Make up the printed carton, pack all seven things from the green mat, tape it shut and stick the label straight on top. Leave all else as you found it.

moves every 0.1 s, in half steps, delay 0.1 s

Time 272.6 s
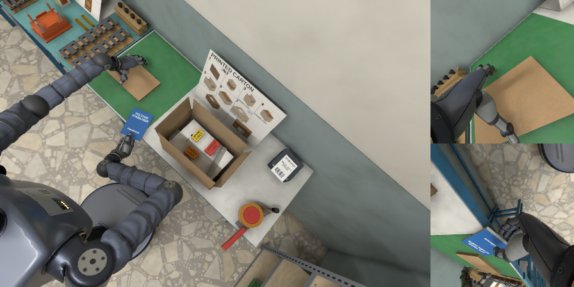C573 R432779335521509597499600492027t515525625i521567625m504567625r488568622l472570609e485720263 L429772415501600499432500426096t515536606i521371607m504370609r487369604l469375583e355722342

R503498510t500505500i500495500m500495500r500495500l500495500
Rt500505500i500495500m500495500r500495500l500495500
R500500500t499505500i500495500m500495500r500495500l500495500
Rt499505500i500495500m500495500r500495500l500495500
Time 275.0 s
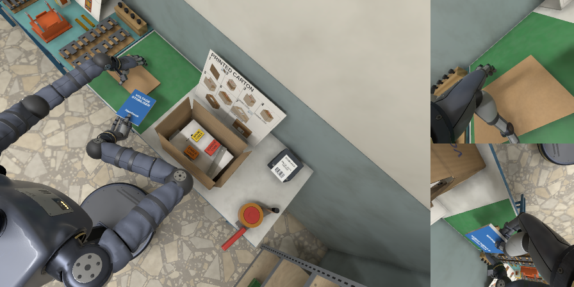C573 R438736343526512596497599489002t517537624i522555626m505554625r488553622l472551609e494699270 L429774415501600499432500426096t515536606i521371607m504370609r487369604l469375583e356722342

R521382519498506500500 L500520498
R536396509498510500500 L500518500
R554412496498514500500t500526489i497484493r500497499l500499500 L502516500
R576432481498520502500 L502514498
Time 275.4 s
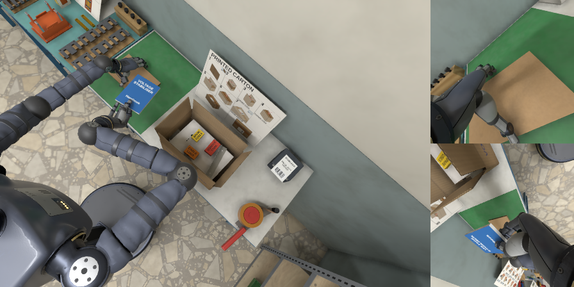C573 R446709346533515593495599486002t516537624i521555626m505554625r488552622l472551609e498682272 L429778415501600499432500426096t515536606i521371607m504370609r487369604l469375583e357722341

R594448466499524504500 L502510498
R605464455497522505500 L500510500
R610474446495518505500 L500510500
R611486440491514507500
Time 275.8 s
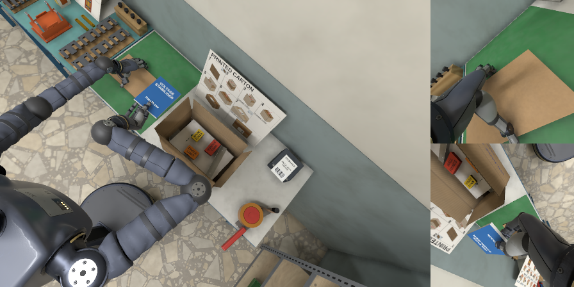C573 R469700336547519586489598485002t516538624i518556626m504554625r487551621l472550609e510677258 L429779415501600499432499426096t515537606i521371607m504370609r487369604l469375583e358722341

R608494434489508508500
R605498431489504508500
R603500429487502510500
R598508434484500512500
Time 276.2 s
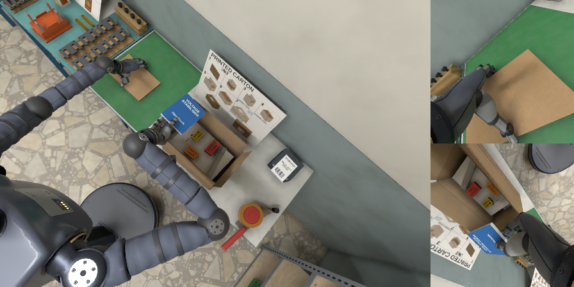C573 R490700322548528583483596478002t516538624i518556626m504554625r487551621l472550609e519676239 L429779415500600498432499426096t515537606i521371607m504370609r487369604l469375583e358722341

R587516445482500515500 L498508500502500498500
R572530466478500519500t500525489i501483493 L498508500t501499501
R554544484475502522500
R538558499473502522500
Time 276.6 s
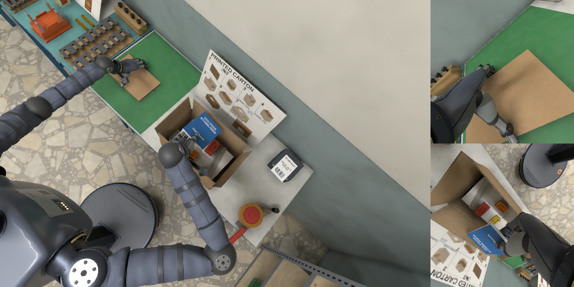C573 R509707311542549576468587462002t515538624i518556626m504554625r487551621l472550609e524676217 L429779415501600498432499427096t515537606i521371607m504370609r487369604l469375583e358722341

R527564508473500522500
R520560509476500519500
R516556510482500515500
R511550509489500510500
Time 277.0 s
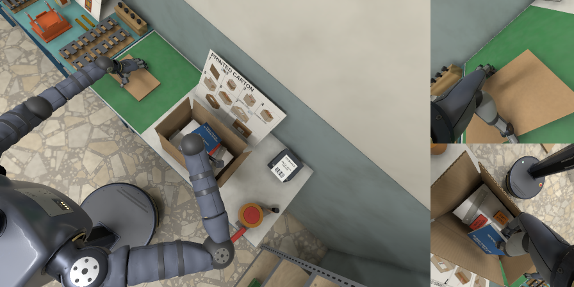C573 R513720312535566567457574448002t515538624i518556626m504554625r487551621l472550609e523679220 L429779415501600498432499426096t515537606i521371607m504370609r487369604l469375583e358722341

R505546507493500507500t499525488i502482492
R503536506495500505500 Lt501499502
R503526504496500503500t499525489i499483493m500496498
R503512504i496489496l501499500 Lt501498502
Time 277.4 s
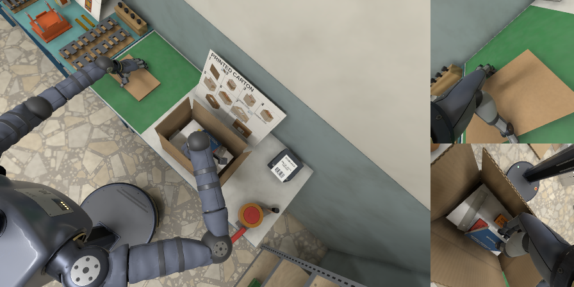C573 R514729313531572563454569444003t515535625i525552625m505553625r487552622l472551609e522683223 L429779415501600498432499426096t515537606i521371607m504370609r487369604l469375583e358722341

hold
Rt500527489i499485494l502499499
hold
R500500500498500502500t500520492i498488495m500497499 Lt500499501i500504504m500504504r500504504l501504505
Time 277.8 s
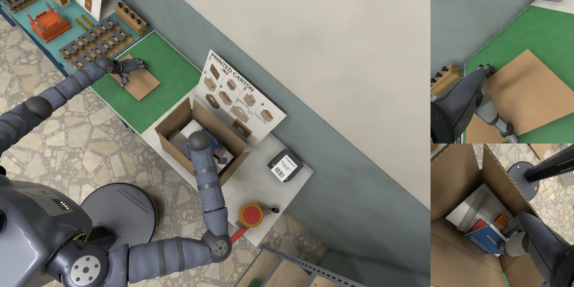C573 R514730313531572563454569444003t515537624i522555626m504554625r487552622l472551609e522684224 L429779415501600498432499427096t515537606i521371607m504370609r487369604l469375583e358722341

R500506498493500507500t500507498i500496499m500499500r500499500l500500501 Lm500505504r500505505
R502512498486500512500t500499500i501501500m500501500r500501500l500501501 Lt500499500i500504504m500505504r500505504l501505505
R502518498482500515500t500498500i501502500m500502500r500502500l500502500 Lt500499501i501500500m500500499r500506504l501504504
R500524498480500517500t500497499i501503499m500503499r500504500l501500499 L499508496t500495504i500501500m500500499
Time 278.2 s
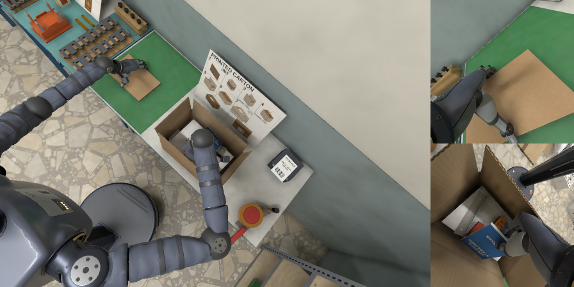C573 R514733312525579556449560438007t515535625i522557626m504556626r487554622l472552610e522684227 L429779415501600498432499426096t515537605i521374610m504374612r487375609l471381590e358722341

R498532498478500517500t500497500i500504500m500504500r500504500l500503500 L503506475502496500500t500494505i500502501m500501500r500502501
R500536500478500517500t500489500i500512500m500511500r500512500l500516500 L505506451502492500500t501495504i500502501
R502538500478500519500t500479499i499518499m500519500r500522498l500524500 L508508430500490498500t503496503
R502536502480500519500t500479499i499519499m500515500r501525498l499524500 L511508418500488498500t505496503
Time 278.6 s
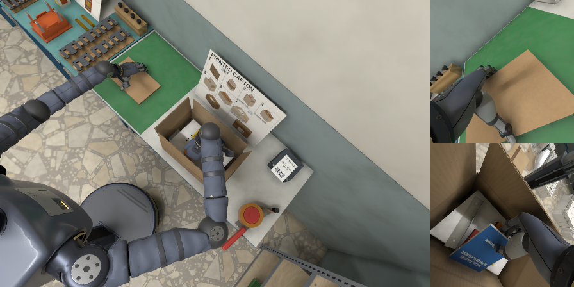C573 R514741312513590542442541430030t515523625i522569626m504567625r487568622l472567610e519687234 L431779406501600498435499424096t512536606i521374610m504374611r487374609l471382591e353727337

R500532500482500515500t500488500m500514500r501514499l501515500 L512508411502486500500
R497528496486500512500t500497500l501509499e491504525 L512506411502486498500r500502501
R493520491489500510500 L512506411500486498500
R490508487491500507500t500501500m500502500 L512508411500486500500t505496503i499502501m499501500e486532462
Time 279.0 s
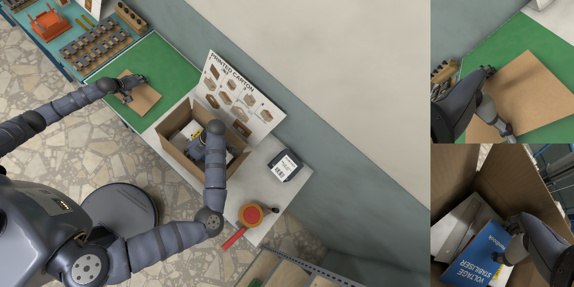C573 R513747311503595531438526426054t515512624i521581625m504581625r488582621l473583609e517689240 L433779388501600498443499418096t513536606i521374610m504374611r487374609l471382591e348735329

R490484489 L511506410502486500500e490530459
R495458493 L511506410502484498500t505496503e496530454
R500432498m500499500 L512506411502484498500i500502501
R502412502 L512506411502486500500t501495504m501501501r501501500
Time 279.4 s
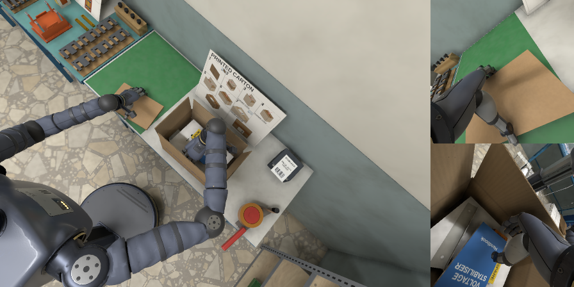C573 R511741309502596529438524425054t515512624i521581625m504581625r488582621l473584609e518687239 L435779372501600499451500413096t514536606i520374610m503374611r487374609l471382591e347739323

R503392506503500495500e508440499 L511506410500486500500
R505380507507500493500e509416495 L512506413500486500500
R507372507509502493500e504408497 L508506430502490500500t502496503r500501501
R507376507507502493500e498414498 L505506449502492500500m500502501
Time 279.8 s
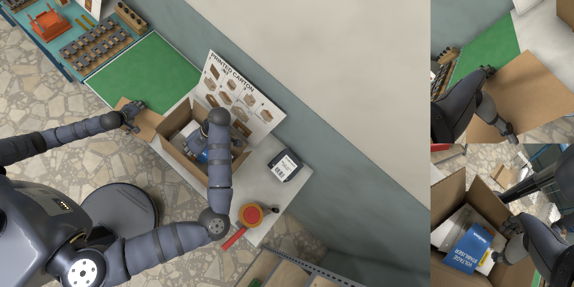C573 R513713310506594533439530427054t515512624i521581625m504581625r488582621l473584609e520669239 L438779353502600499459500409096t514535607i521373609m504373611r487374608l471382591e349746312

R507398507505500495500e494432499 L502506471
R505428505505498495500e494448499
R503464504e495468497
Lt502498502m499502501r500503502
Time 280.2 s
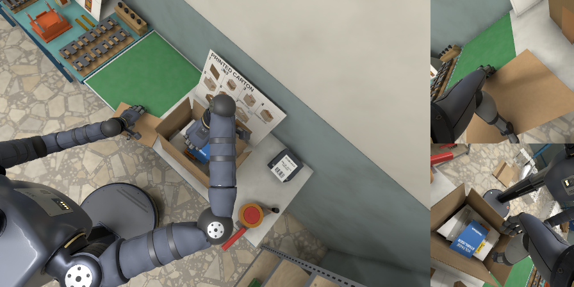C573 R514696311509592537440535428054t515512624i521581625m504581625r488582621l473584609e519659239 L438779350502600499461500408096t515535607i521373609m504373611r487373608l471382591e350747310

hold
hold
hold
L500500500
hold
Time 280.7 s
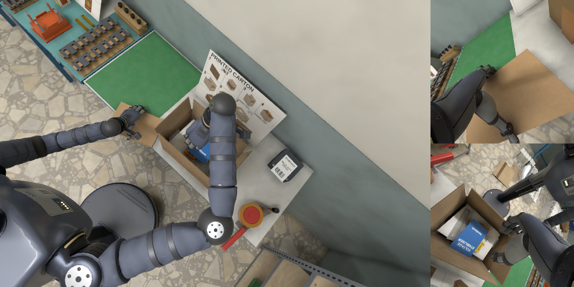C573 R514696311509593537440535428054t515512624i521581625m504581625r488582621l473584609e518657239 L438779350502600499461500408096t515536607i520373609m503373611r487374609l471382591e350747310

Li500503503r501503501
hold
L500500500t500497502i501503502r501502501l501501501
Li501504502r501501501
hold
hold
L500500500
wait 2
Lr500502501
Lm501501500
R489500506504500497500t500502500i500499500r500496500l500496500 L500502498t500499501i500501501m500501500r500501501
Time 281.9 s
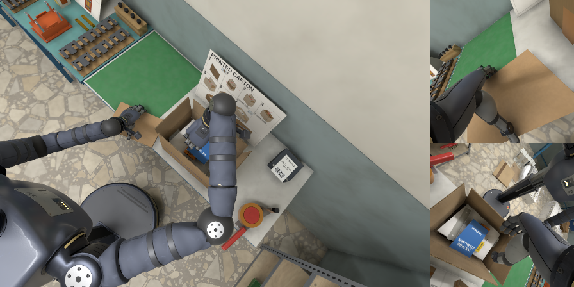C573 R514696312509593537440535428054t515512624i521581625m504581625r488582621l473584609e518657239 L438779350502600499461500408096t515535607i521375611m503375612r487375610l472383592e350747310

R464502517513500490500t501510499i499495500m500497499 L499506496t500499500i500501500m499500500r500499500
R433504530524500481500t500502500i500499500m500499500 L501508494t500500499i500499499m500498499r500498499l500499499
R403506544534500471500t500510499i500494500m500496500e498490500 Li500499498m500498498r500498498l499498498
R384510553541500464500t499498500i500499500m500498500e492486515 L499500496t501500501m500499499
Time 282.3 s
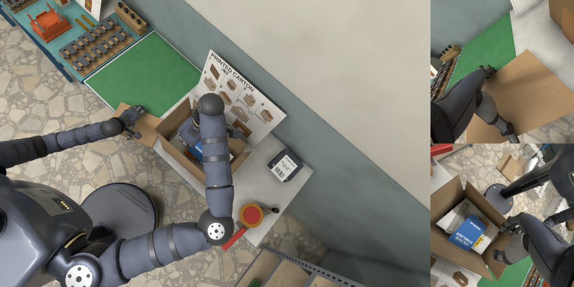C573 R504697317519586548445550433047t516517624i521579625m504579625r488578621l473580609e518656238 L438779350502600499461500408096t515536605i520373609m503373611r487373609l472382591e350747310

R378512554543500464500t500504500i500497500m500499500e483484537 L498490498l500499499
R382520551542498466500t500496501i500501500 L498478502i500500501
R387530544540494470500i500501500 L497466510i500498499m500498498r500498498l500498498
R392546535537490473500 L493456521m501497498r500496496l498495494
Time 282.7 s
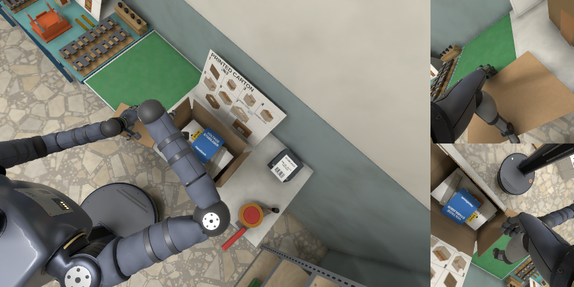C573 R479700329538558572463581454043t515519624i521576625m504578625r488578621l473580609e513654249 L438776350502600499461500408096t516536607i521372608m503373610r487373608l471381590e350746311

R397558527535488475500 L487448538l498495494
R404572518531484479500 L480442555t499500499
R408586509528480482500 L473440568i500499500
R413596500526478484500 L472438575
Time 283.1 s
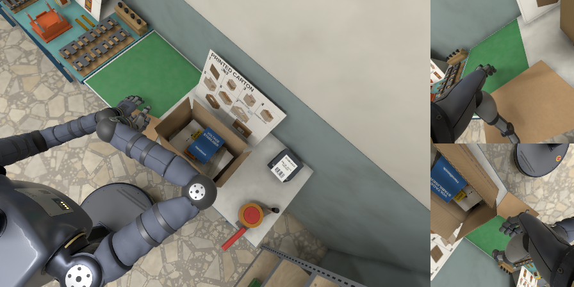C573 R459710335539534585481594472046t515517625i521577625m504578625r488578621l473580609e507658261 L435766357502600499461500408096t516536607i521371607m504370608r487369604l469376584e350744316

R418602493522478487500 L470438577
R428606488519480489500 L470438577
R439608482515484492500 L470436575
R450608477509488493500e465612513 L475444566e496464545
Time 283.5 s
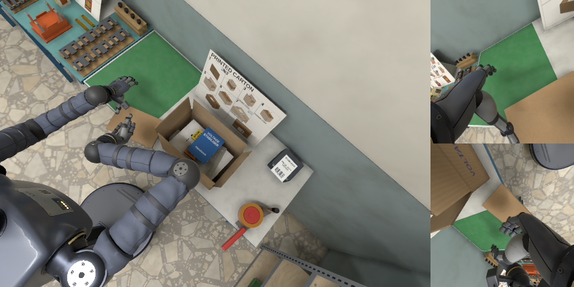C573 R439734334526513596495599488046t515517625i521577625m504578625r488578621l473580609e494679276 L428751376502600499461500408096t515536606i521370607m504370608r487369604l469375584e349735328

R461610469505494495500e475640483 L483458551
R471612466e482644460 L488474532
R479608467502498500500e482630446 L495488511
R484598472e482604446
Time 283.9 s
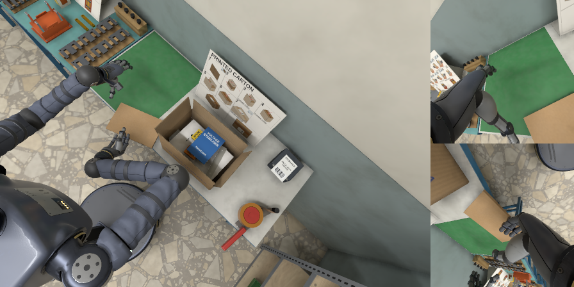C573 R431755329523509597498600491046t515517625i521577625m504578625r488578621l473580609e490702272 L425743386502600499461500408096t515536606i521370607m504370608r487369604l469375584e349731333

R492584483e483578452
R497568494e485550468 L500500500
R500550500e489530479
R500530500e494520485
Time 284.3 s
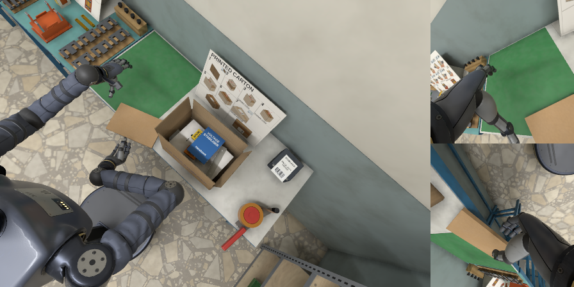C573 R429776325523508597498600492046t515517625i521577625m504578625r488578621l473580609e485721261 L424742386502600499461500408096t515536606i521370607m504370608r487369604l469375584e349731333

R500512500e499512490
hold
hold
hold
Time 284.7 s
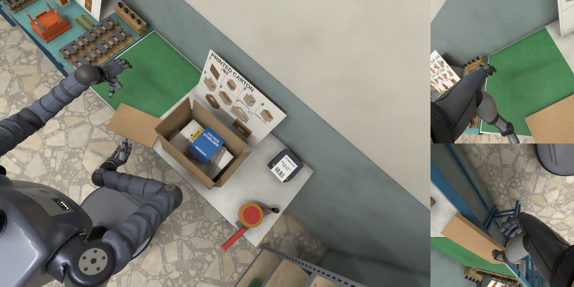C573 R429778325522508597498600492046t515517625i521577625m504578625r488578621l473580609e485723260 L424743386502600499461500408096t515536606i521370607m504370608r487369604l469375584e349731333

R505500518t500506500i500495500m500495500r500496500l500494500
R509500533
R512498539i500495500m500495500r500495500l500494500
R509498535t500505500i500495500m500495500r500496500l500495500
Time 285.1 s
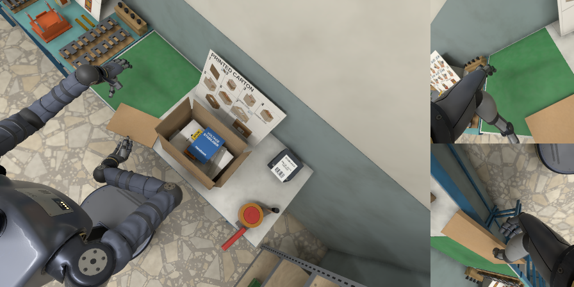C573 R430778331522508597498600492036t515522625i521572625m504573625r488574621l473574609e485721262 L424743386502600499461500408096t515536606i521370607m504370608r487369604l469375584e349731333

R506500527t500505500i500495500m500495500r500496500l500495500
R505500518t500505500i500495500m500495500r500496500l500495500
R501500508t500505500i500495500m500495500r500496500l500495500
R500500502t500505500i500495500m500495500r500496500l500495500
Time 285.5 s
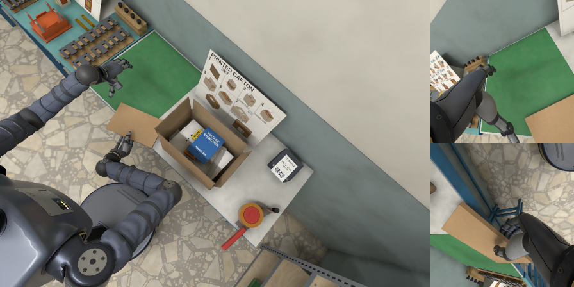C573 R431778335522508597498600492025t515527625i521567625m504567625r488570621l472569609e484721263 L424743386502600499461500408096t515536606i521370607m504370608r487369604l469375584e349731333

Rt500505500i500495500m500495500r500496500l500495500
Rt500505500i500495500m500495500r500496500l500495500
Rt500505500i500495500m500495500r500496500l500495500
Rt500505500i500495500m500495500r500496500l500495500
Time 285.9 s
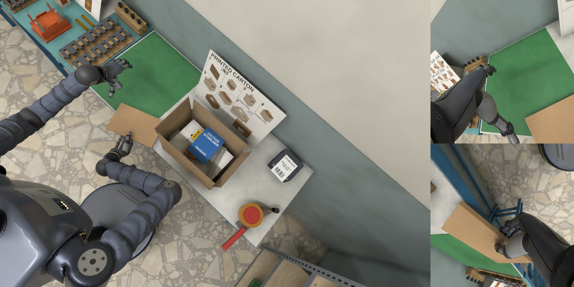C573 R431778335522508597498600492011t515534625i521560625m504560625r488564621l472561609e484720263 L424743386502600499461500408096t515536606i521370607m504370608r487369604l469375584e349731333

Ri500495500m500495500r500496500l500495500
Rt500503499i500499500m500499500r500494500l500495500
Rt500510497i500496499m500499499r500492500
Rt501517494i499494497m500498498
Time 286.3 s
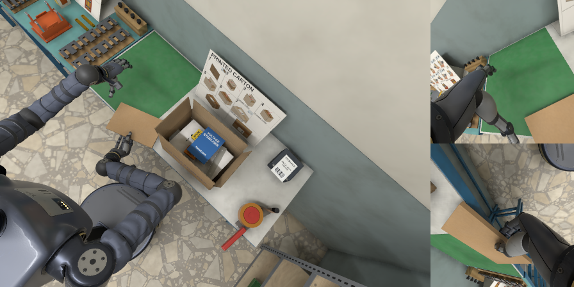C573 R431778335522508597498600492009t515534625i521558626m504558626r488558622l472556609e484720263 L424743386502600499461500408096t515536606i521370607m504370608r487369604l469375584e349731333

Rt502520492i499491496m500496497r500498499l501499500 L495500505
R500498500m500497498r500497499 L470500532
R500496500t501519493 L446500560
R500484502t501518494r500497499l501498499 L434500574
